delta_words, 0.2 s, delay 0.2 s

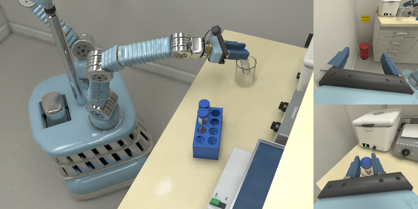R 204 985 1081, 94 31 13, 14 0 -99, 34. L -251 1070 1757, 89 27 -38, -43 18 -88, 94. Camera 2042, -7 75 66, 100 9 0

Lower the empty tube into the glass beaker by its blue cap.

R left 3 down 29 near 1 tipleft 2 close 5 L tipaway 0
